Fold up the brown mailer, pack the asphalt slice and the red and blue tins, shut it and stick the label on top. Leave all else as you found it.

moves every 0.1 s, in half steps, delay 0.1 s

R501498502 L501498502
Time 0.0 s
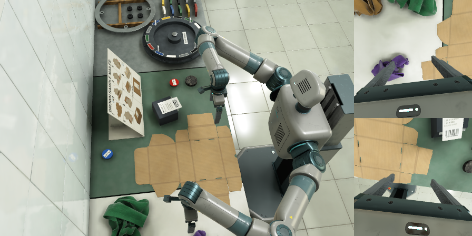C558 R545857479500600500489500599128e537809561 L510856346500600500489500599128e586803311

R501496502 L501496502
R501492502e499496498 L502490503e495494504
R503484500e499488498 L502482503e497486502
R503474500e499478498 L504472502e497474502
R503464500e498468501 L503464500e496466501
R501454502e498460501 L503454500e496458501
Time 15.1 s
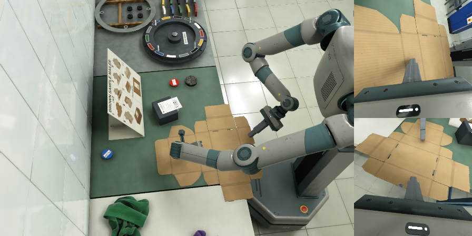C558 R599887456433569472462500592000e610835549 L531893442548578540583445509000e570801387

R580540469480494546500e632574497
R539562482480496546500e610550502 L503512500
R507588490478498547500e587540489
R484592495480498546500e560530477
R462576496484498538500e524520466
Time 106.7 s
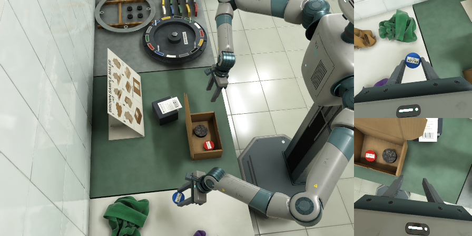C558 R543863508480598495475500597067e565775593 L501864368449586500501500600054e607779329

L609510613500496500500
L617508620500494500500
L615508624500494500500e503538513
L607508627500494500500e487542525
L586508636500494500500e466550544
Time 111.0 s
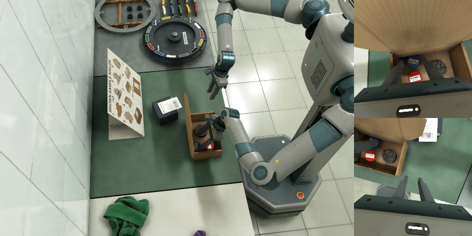C558 R543863508480598494475500597036e565775594 L525877447449586495489499599067e586806368

R469458499485464507500 L542404433534542492500
R462450499482458506500 L554414416544554489500
R463450498482458506500 L559416412550556487500e625406324
R466458498485462507500 L550422421551548481500e615418361
R469466499486466505500 L540428431551538478500e599440402
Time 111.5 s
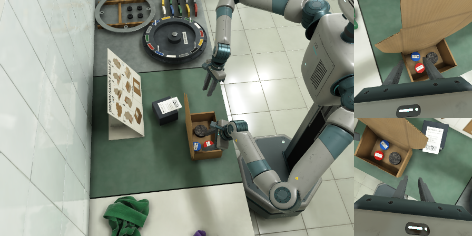C558 R536855508479596479451509587036e570768603 L534858433460586532519474595067e605789335

R469470499488466504500 L526434445551524471500e575474440
R466468498486464505500 L513442457554506456500e546506475
R465466497488460507500 L498444471555492440500e511520501
R464468495488456507500 L488450484556480425500
R461472492489454509500 L481452495554472416500
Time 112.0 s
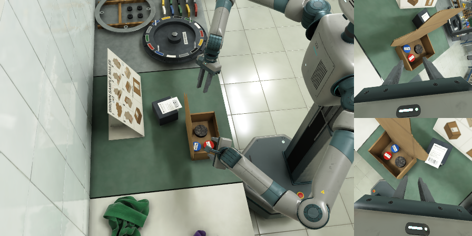C558 R529848508483592466430513570036e573763606 L538846422488575565513436576067e614788328

R460476490489452509500 L473456501550466411500
R460478490490452510500 L468458504549462409500
R460480488490450510500 L463460508546460409500
R460484488493450510500e478500474 L460462508545460408500
R462488486493450510500 L458464507544460406500
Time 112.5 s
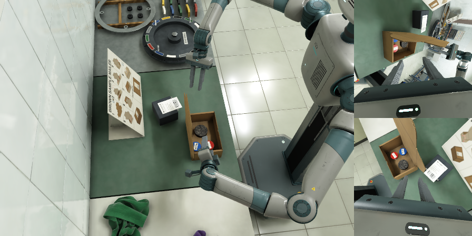C558 R520844505492589455410513541036e571763604 L531838422508547588450426544067e605794337

R459488486494452512500 L456464506544460406500
R461488485494450512500 L454464505542460407500e487552545
R462490486494450512500 L451462505542460407500e503572550
R462490486494450512500 L450464503544458406500e517588552
R466492488494456509500 L453470501541462416500e525586549
